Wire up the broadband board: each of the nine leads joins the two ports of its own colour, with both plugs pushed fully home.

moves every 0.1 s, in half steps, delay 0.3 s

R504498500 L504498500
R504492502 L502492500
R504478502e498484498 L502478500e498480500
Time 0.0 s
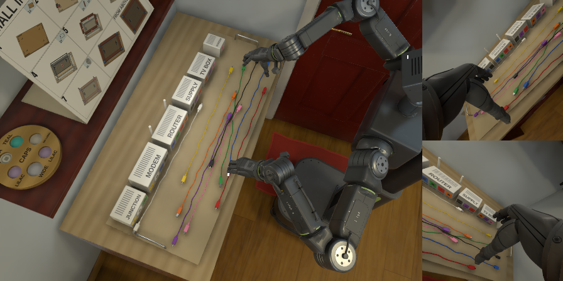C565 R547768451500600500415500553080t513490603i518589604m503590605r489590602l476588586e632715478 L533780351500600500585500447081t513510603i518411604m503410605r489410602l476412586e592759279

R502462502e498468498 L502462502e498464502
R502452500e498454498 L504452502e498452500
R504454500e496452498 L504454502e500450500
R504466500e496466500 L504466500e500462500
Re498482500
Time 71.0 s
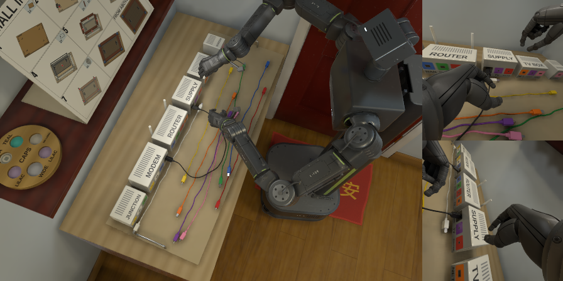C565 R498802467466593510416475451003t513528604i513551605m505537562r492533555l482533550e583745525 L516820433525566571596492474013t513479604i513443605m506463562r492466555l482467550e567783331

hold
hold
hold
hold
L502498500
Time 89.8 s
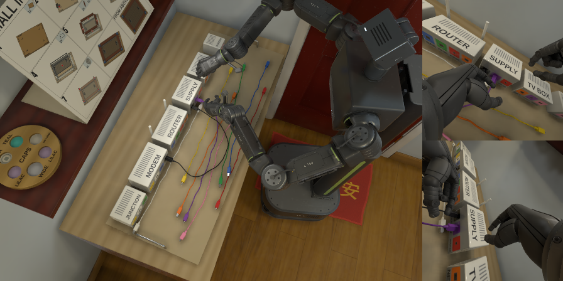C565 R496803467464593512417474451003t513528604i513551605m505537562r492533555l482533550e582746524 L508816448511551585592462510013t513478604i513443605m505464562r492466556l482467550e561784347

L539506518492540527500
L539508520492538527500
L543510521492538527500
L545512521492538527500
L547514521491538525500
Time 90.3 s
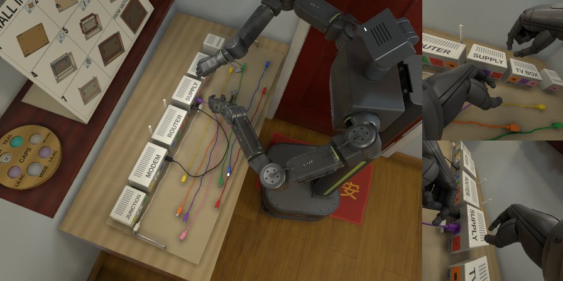C565 R496803467464593512417474451003t513528604i513551605m505537562r492533555l482533550e582746524 L515818452523559577597481485013t513478604i513443605m505464562r492466556l482467550e559781346

L547516521491534523500
L545516519495526518500
L541516518497516512500
L529512512
hold
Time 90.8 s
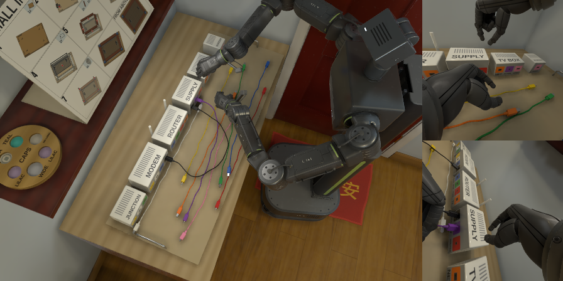C565 R496803467464593512417474451003t513528604i513551605m505537562r492533555l482533550e582746524 L524821456531569566592497461013t513478604i513443605m505464562r492466556l482467550e558779348

hold
hold
hold
hold
L504498498
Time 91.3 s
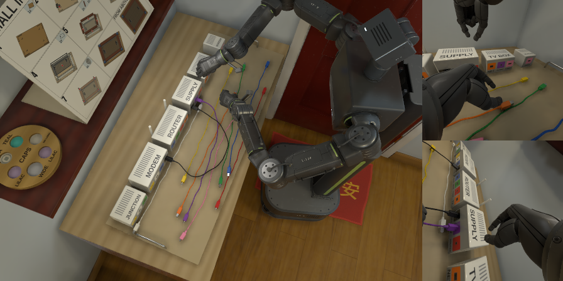C565 R496803467464593512417474451003t513528604i513551605m505537562r492533555l482533550e582746524 L528823458531571564590500456013t513478604i513443605m505464562r492466556l482467550e558781349

L506496498
L508496496
hold
hold
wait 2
R502498498498500500500
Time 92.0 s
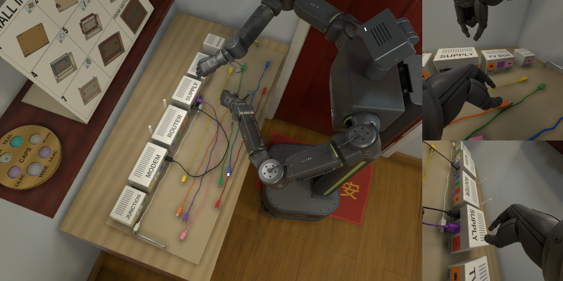C565 R496803467464593512417474451003t513528604i513551605m505537562r492533555l482533550e582746524 L529823458531571564590500456013t513478604i513443605m505464562r492466556l482467550e559781348

R504500494494502498500
R507500484481506491500
R510502467465512484500e492496492
R515500449446520475500e489496489 Le494490502
R518494431428528464500e485496487 Le494490502
R519484417409536453500e483498483
R516472405391544444500e483496483
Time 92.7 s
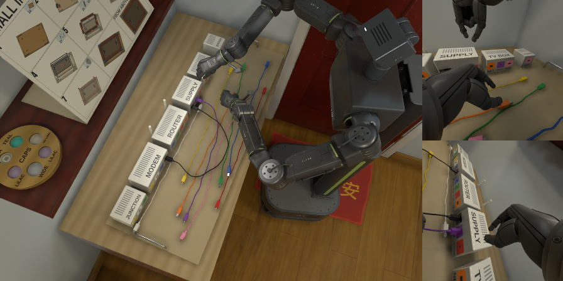C565 R497803463470595501413473458003t513528604i513551605m505537562r492533555l482533550e581746523 L529823458531571564590500456013t513478604i513443605m505464562r492466556l482467550e558781348

R512454397376554433500e479494479
R504434396363562422500e479494477
R490414402352570409500e477494475
R473400415342576397500e474496471
R456392434333580386500e474496469
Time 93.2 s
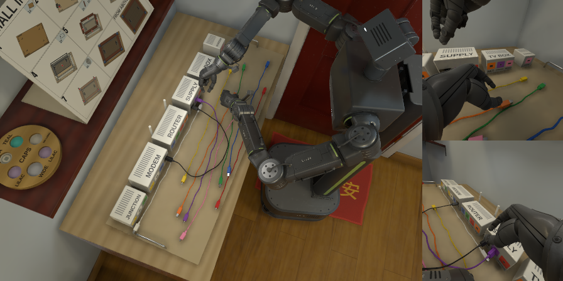C565 R500798443495579439400494500003t513528604i513551605m505537562r492533555l482533550e578745519 L529823458531571564590500456013t513478604i513443605m505464562r492466556l482467550e558780348

R437390458327584378500
R423400484320584370500
R413416511316584367500
R410442533312584367500e476508467
R415472549308584369500e476492461 Le496498502
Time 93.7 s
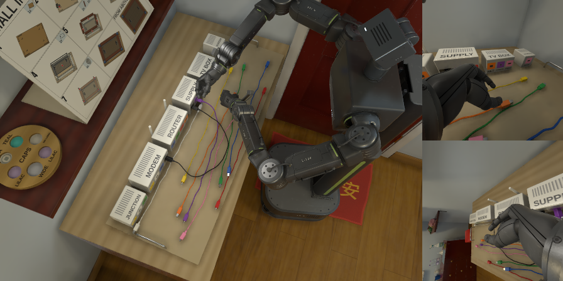C565 R491774427471484406437578506003t513528604i513551605m505537562r492533555l482533550e573742513 L529823458531571564590500456013t513478604i513443605m505464562r492466556l482467550e558780348

R425500558308584375500e476488461 Le496498502
R441526558311586383500e478490461 Le496498502
R461544552317586393500e480492461 Le498498502
R479560543326588402500e482494463 Le498498502
R496568534337590413500e482494463
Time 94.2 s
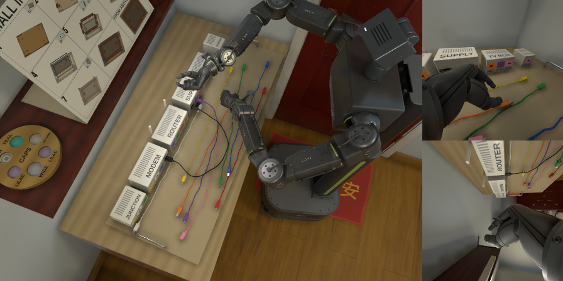C565 R471765438404473496488552415003t513528604i513551605m505537562r492533555l482533550e568742506 L529823458531571564590500456013t513478604i513443605m505464562r492466556l482467550e558780348

R509568521351590423500e484494465
R521566513368588434500e486496469
R528558504384584443500e486494469
R532552498403578450500e488492471
R532542496421568459500e491498477
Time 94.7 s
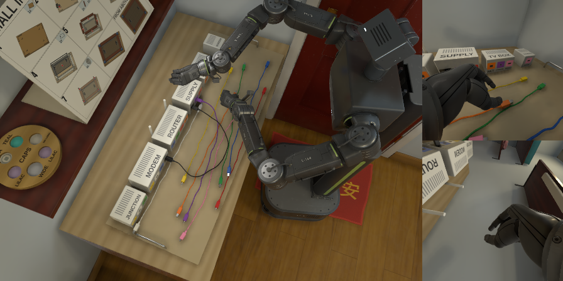C565 R468781448429562534436466431003t513528604i513551605m505537562r492533555l482533550e565740500 L529823457531571564590500456013t513478604i513443605m505464562r492466556l482467550e558779348

R530532494438558466500e493496480
R526524492454544475500e491500481
R518514495469532482500e495498486
R512508497
hold
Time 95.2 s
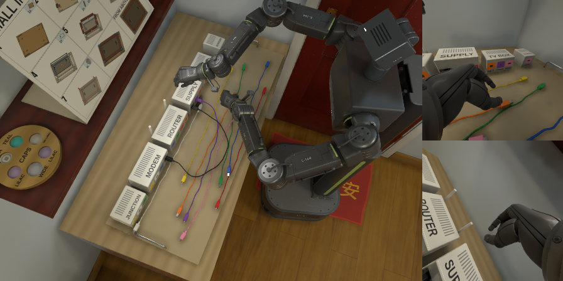C565 R475792447468594509405468496003t513528604i513551605m505537562r492533555l482533550e563739496 L529823457531571564590500456013t513478604i513443605m505464562r492466556l482467550e558779348

R504500498498502498500
hold
hold
hold
L511522509498498500500
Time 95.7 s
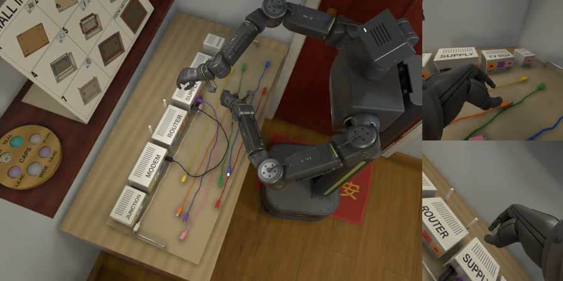C565 R476793446474597503404474510003t513528604i513551605m505537562r492533555l482533550e563739495 L529823457531571564590500456013t513478604i513443605m505464562r492466556l482467550e558780348

L517548519496496502500
L522570527496494502500
L522576531494492502500
L520566529496494502500
L515552523
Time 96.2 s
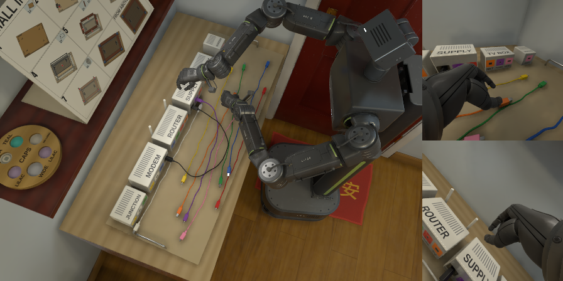C565 R476793446474597503404474510003t513528604i513551605m505537562r492533555l482533550e563739495 L531829460530572563591499458013t513478604i513443605m505464562r492466556l482467550e560785351

L511532513
hold
hold
Lt500498500i500502500
Lt500496500i500504500
